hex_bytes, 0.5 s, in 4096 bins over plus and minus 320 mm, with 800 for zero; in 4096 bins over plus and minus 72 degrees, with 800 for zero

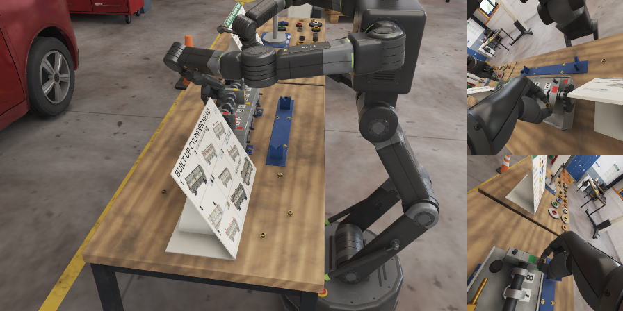R 54 670 1693, 0 100 0, 35 0 94, 1, tips 17 35 125, 17 58 125, 6 45 63, -10 42 56, -22 41 51. L -80 670 1323, 0 100 1, -87 0 -50, 1, tips 15 -35 125, 16 -58 125, 6 -46 63, -10 -43 56, -22 -41 51. Base. Camera 860, -1 55 84, 100 1 0

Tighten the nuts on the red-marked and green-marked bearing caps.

8048087FE8047FE557F3A7EE77682C7F487382A8008008008008008008008008007F78008057F980255BF2E7FE88582F7EB78D826800800800800800800800800800800800800
